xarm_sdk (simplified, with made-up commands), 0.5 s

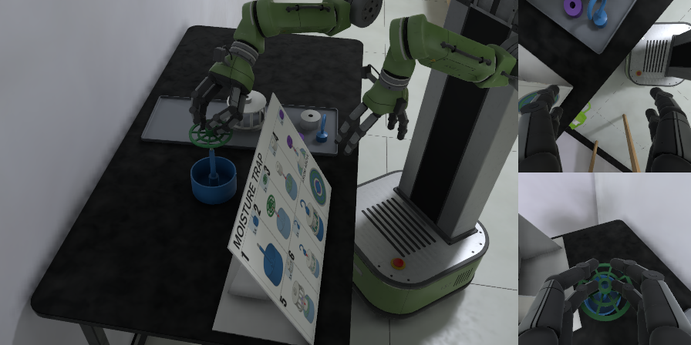R 699 -11 184, 70 40 -58, 50 -87 0, 15, tips 18 -15 147, 18 16 147, -18 17 147, -18 -16 146. L 363 117 114, 9 -10 -99, -100 0 -9, 126, tips 18 74 147, 18 -74 147, -18 -74 147, -18 74 147. Base. Camera 988 761 823, -34 -64 -69, -89 46 1
right.set_servo_cartesian([698.6, -11.3, 183.6, 179.9, -54.2, 29.8])
right.set_gripper_position(104)
right.move_thumb(18.4, -15.5, 146.7)
right.move_index(18.4, 16.0, 146.7)
right.move_middle(-18.4, 16.6, 146.8)
right.move_ring(-18.4, -16.4, 146.4)
left.set_servo_cartesian([363.2, 116.6, 114.1, -174.6, -5.5, -90.7])
left.set_gripper_position(850)
left.move_thumb(18.4, 74.0, 146.6)
left.move_index(18.4, -74.1, 146.5)
left.move_middle(-18.4, -74.1, 146.5)
left.move_ring(-18.4, 74.1, 146.5)
base.move(0.0, 0.0, 0.0)

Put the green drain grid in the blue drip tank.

right.set_servo_cartesian([705.7, 3.8, 160.0, 179.9, -54.8, 29.8])
right.set_gripper_position(107)
right.move_thumb(18.4, -15.5, 147.1)
right.move_index(18.4, 16.3, 146.9)
right.move_middle(-18.4, 9.6, 144.8)
right.move_ring(-18.4, -10.5, 144.5)
left.set_servo_cartesian([363.1, 116.5, 114.2, -174.6, -5.6, -90.7])
